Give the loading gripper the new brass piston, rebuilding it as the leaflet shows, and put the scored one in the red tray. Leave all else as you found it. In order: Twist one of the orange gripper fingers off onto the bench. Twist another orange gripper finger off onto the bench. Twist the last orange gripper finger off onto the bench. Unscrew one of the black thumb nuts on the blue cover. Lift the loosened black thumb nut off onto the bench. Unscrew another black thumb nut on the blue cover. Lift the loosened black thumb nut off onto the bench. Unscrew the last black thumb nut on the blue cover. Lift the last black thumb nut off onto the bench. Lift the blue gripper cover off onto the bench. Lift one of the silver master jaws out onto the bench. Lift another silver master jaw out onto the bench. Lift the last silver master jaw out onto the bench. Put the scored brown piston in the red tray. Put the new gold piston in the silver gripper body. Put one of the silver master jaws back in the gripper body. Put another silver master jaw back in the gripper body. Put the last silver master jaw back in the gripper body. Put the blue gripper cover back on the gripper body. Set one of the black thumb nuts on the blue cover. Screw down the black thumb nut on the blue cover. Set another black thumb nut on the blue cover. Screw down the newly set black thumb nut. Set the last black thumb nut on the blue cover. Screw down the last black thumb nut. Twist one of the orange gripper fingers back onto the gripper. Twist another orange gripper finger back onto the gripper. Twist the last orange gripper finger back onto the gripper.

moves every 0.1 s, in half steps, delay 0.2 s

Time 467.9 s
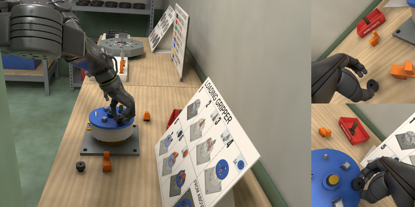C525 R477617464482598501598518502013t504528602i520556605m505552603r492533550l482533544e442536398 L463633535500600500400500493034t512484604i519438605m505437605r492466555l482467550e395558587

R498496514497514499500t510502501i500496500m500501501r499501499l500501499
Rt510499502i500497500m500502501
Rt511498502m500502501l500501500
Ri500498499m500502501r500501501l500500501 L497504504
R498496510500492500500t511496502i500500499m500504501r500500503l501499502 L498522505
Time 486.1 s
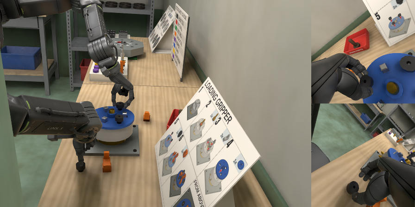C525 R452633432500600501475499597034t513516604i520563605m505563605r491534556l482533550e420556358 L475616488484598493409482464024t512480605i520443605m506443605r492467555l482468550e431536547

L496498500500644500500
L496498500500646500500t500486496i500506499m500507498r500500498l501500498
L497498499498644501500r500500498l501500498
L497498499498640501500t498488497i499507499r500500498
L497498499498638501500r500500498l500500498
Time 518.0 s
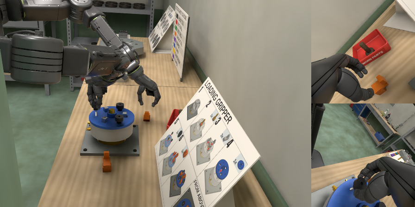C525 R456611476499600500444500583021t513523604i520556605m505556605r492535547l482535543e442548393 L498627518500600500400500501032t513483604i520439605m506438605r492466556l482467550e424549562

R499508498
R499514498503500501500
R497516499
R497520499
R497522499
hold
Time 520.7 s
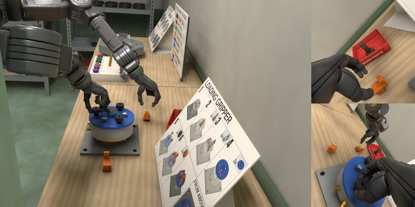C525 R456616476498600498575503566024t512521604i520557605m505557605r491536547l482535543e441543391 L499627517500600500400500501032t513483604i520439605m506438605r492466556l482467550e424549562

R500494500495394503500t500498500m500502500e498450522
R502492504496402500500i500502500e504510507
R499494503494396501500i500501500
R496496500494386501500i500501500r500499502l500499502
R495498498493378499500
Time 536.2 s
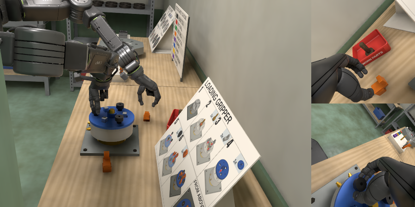C525 R456616475511598485445518581027t512520604i520560605m505559605r491534555l482533549e443548398 L499627517500600500400500501032t513483604i520439605m506438605r492466556l482467550e424549562

R496500502500534500500i500499500e498492488 Le504502498
R500500500500610500500t500509498i499497499m500498499r500500498l500500498
R499498498500640500500t501514496i499493498m500495498e487444455
R499498498503642501500r500500497
R500496500503636501500t503513497i499492499m500494499l501500498
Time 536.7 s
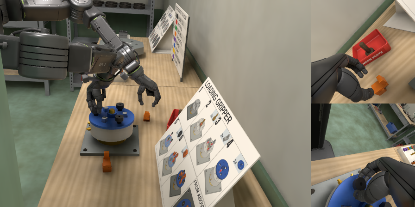C525 R456616476509598484451518585023t511522604i520558605m505557604r491534555l482533549e443548398 L499627517500600500400500501032t513483604i520439605m506438605r492466556l482467550e424549562

R498498501503632501500r500500498e493448499
R498498501502630499500r500500498l501501498e498494496
R499498498502632499500i499493498r500500498l500500498
R499498498502638499500t505514496r500500498
R499498498501646497500r500500498l500500498e513520543
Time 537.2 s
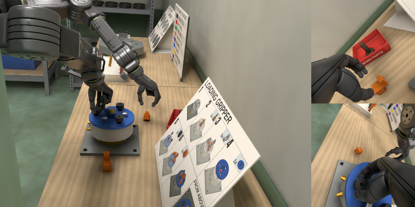C525 R456616475490598485554519582022t510523604i520557605m505556605r492534551l483533546e441538394 L499627517500600500400500501032t513483604i520439605m506438605r492466556l482467550e424549562

R499498498501650497500e514496570
R498498501500614496500t502508498i500495499m500497499e509464572
R499498503501522497500t500501500i500499500m500499500r500500501l500500501e499458532
R497498504499430498500t500499500i500501500m500501500
R497498504499374498500t501499500i500502500m500502500e488478461
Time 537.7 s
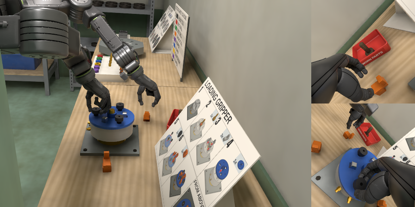C525 R456616475482598499598518512022t511522604i520558605m505557605r492534549l482533544e443538403 L498627517500600500400500501032t513483604i520439605m506438605r492466556l482467550e424549562

R496498500499358498500t500499500i500503500m500502500
R497498499502362499500t500499500m500502500
R498496501502368499500
R496496502502374499500t500499500e502538478
R496496502502376499500t500498500r500500501l500500501
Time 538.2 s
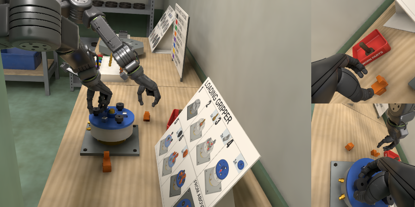C525 R456616475492598483544518588028t511520604i520560605m505560605r492534550l482533545e441532397 L499627517500600500400500501032t513483604i520439605m506438605r492466556l482467550e424549562

R496498500503372501500r500500502
R496500497501364502500t501499500l500500501
R494500497501356502500t501505500i500495500m500495500r500500504l501500504
R492500497501352502500e515550558
Rt501503500i500497500m500498500 Le505498493
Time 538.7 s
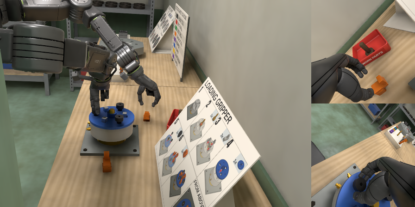C525 R456616476507598483462518591030t512518604i520561605m505560605r492534552l482533546e442544395 L499627517500600500400500501032t513483604i520439605m506438605r492466556l482467550e424549562

R498498501500498500500t501503499m500499499
R500498500500586500500t500510497i499497499m500498498r500500498l500500498
R502498499500634500500t500513496m500496498e488458452
R499498498502642499500i499495498
R500498500502638499500t503512497i499494498m500495499r500500498l500500498
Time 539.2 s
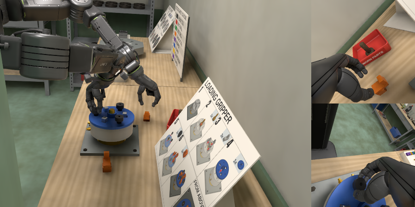C525 R456616476510598485444518581023t512522604i520558605m505557604r492534554l482533549e443548399 L499627518500600500400500501032t513483604i520439605m506438605r492466556l482467550e424548562

R498498501502632499500t503512497i499492498m500493498r500500498e491434500
R498498501503630501500r500500498l501500498e495480491
R500496500502630499500t503513497r500500498l501501498e502518495
R499498498502636499500
R499496498501642497500r500500498l500500498e511526530
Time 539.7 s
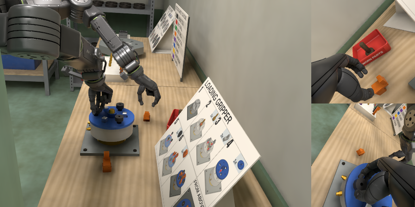C525 R456616476491598484547519586022t511522604i520557605m505556604r492534551l483533546e441538394 L499627518500600500400500501032t513483604i520439605m506438605r492466556l482467550e424548562

R499498498501648497500e514506556
R499498498501644497500r500501498l500500498e511470585
R499496498500606496500e506460576
hold
R498496501499520498500
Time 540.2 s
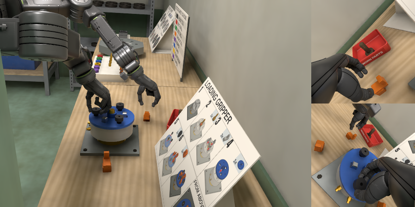C525 R456616475482598500598518505022t511522604i520557605m505556604r492534548l482534543e443537405 L499627517500600500400500501032t513483604i520439605m506438605r492466556l482467550e424548562

Rr499501499l500501500
hold
R498498501499494498500t503511497i499495499m500495499r500501499
R499498503499454498500t501504499i500498499m500498499r501500500
R499498503498406501500t500499500i500501500m500501500r501499501l500499500e492488459
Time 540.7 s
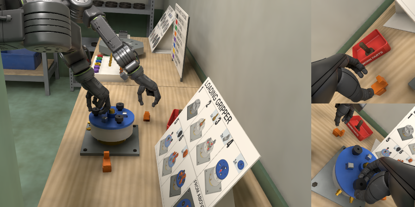C525 R456616475483598501598517497022t511522604i520557605m505556604r491535548l482535543e443535407 L499627517500600500400500501032t513483604i520439605m506438605r492466556l482467550e424548562

R497498504498370501500t500499500i500501500
R496498502500356500500t500499500i500502500m500502500e487482455
R496498500502360499500t499499500i500503500m500502500
R496498500502366499500i500502500
R496496502502374499500i500501500e500518482
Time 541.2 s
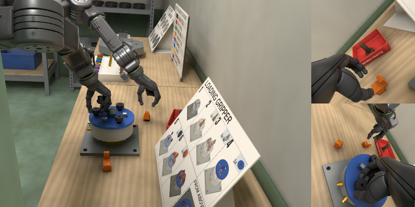C525 R456616476488598486567519572027t511520604i520559605m505559605r492534548l482534543e441532399 L499627517500600500400500501032t513483604i520439605m506438605r492466556l482467550e424548562

R498496501502376499500i500499500e505560475
R497498499503374501500t501499500r500500502l501499503
R495500496501366502500t501499500
R494500497501358502500t502500500i500498500m500498500r499499507l500499507
R493500499501352502500i500496500m500496500l500500505e514556553
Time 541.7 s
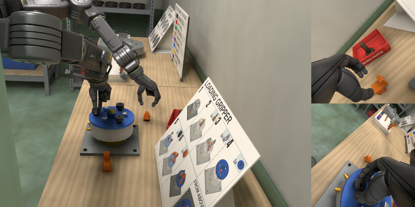C525 R456616476503598482490519598028t511519604i520559605m505559605r492534549l482533544e441539395 L498627517500600500400500501032t513483604i520439605m506438605r492466556l482467550e424548562

R493498499501374502500i500501500m500496501
R496498500501460502500t501504499i500499500m501500500r500501501
R498498501500554500500t501509498i500498499m500499499r500501498l500500499e495488478
R502500499500620500500t501514497i499494499m500497498r500500497l500500498
R501498497502640499500i499495499r500500497l501500498e487444455
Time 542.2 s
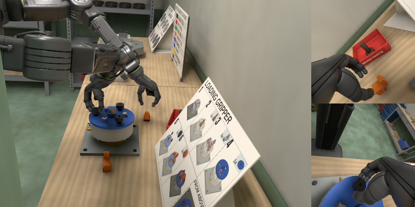C525 R456616476513598489425518564026t513519604i520559605m505557605r492534555l482533550e444550402 L499627518500600500400500501032t513483604i520439605m506438605r492466556l482467550e424549562

R499498498502640499500t503512497i499495499m500496499l501500498
R498498501502636499500i499494499r500500498l501500498
R497498499503632501500t504512497i499492498m500494498r500500498e493458495
R497498499504630500500r500500498l500500498e498502496
R497498499504634498500t504513497r500500498l500500498
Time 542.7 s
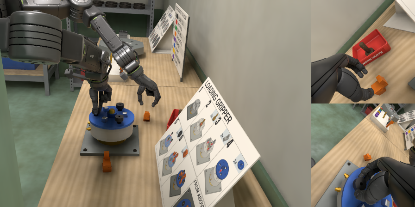C525 R456616475496598482522519596022t511523604i519558605m505556604r492534551l483533547e441536395 L498627517500600500400500501032t513483604i520439605m506438605r492466556l482467550e424548562

R499498498502640499500
R497498499501646497500r500501498l500501498e513516547
R497498499501650497500e513488577
R498498501501598497500t502507498i500496499m500497499r500500499e507462569
R499498503501502497500t499500500i500499500m500500501r500499501l500499501
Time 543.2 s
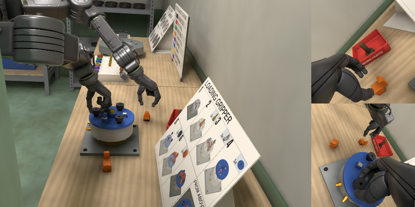C525 R456616475483598493590519539022t511523604i520558605m505556604r492534549l482533544e442540397 L499627517500600501400500501032t513483604i520439605m506438605r492466556l482467550e424548562

R497498504499414498500t500499500i500501500m500501500l500499501e491468478
R496498505500368500500t501499500i500502500m500502500
R496498500502358499500i500503500e487474462
R496498500502364499500i500502500
R498496501504370498500
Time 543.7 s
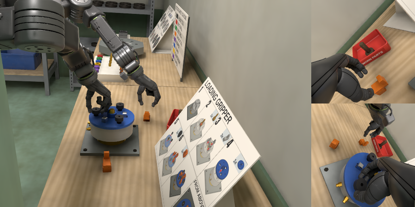C525 R456616476486598487572519566026t511520604i520559605m505559605r492533550l482533545e441533399 L499627517500600500400500501032t513483604i520439605m506438605r492466556l482467550e424548562

R497496504504374498500i500499500e503546476
R496496502502376499500
R495498498503370501500
R494500497501362502500t501500501i500501501m500500501r500500504l500500503
R495500498501354502500i500497501m500497501r500500506l500500505
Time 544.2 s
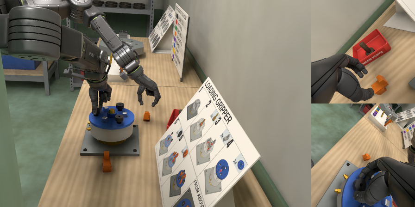C525 R456616476503598482488519598027t512520604i520559605m505559604r492533550l482533545e442540395 L498627517500600500400500501032t513483604i520439605m506438605r492466556l482467550e424548562

R493500499501354502500t501499500i500496500e514546561
R494498501501420502500t501503499i500499499m500499499
R497498499500518500500t501509498i500497499m500498499r500501500l501500500
R502498499499600498500t501514497i499496499m500496498r500500498l501500498
R501498497502636499500t501516496i499494499m500495498e487454450
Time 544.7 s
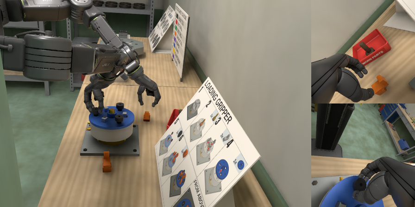C525 R456616476513598488426518565025t513520604i520558605m505557605r492533555l482533549e444549401 L499627518500600500400500501032t513483604i520439605m506438605r492466556l482467550e424549562

R499498498502642499500i499493498m500494498r500500497
R500498500503638501500t503514496i499492498l500500498
R498498501503634501500m500493498r500500498e492442497
R497498499503630501500t504514496r500500498l500500498e496486493
R497498499502630499500e503520496
